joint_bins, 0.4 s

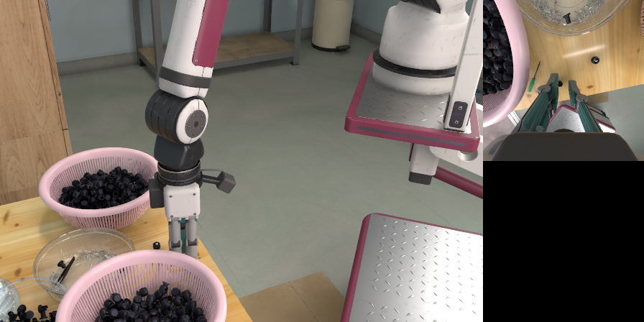R joints -46 59 8 101 -20 21 39, 659 407 41, 1 1 -100, 51 -86 0, 18. Torso joints 252. Camera 366 990 608, 27 -81 -52, -95 -32 2

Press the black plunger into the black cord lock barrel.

123 128 126 129 131 128 134 38 128
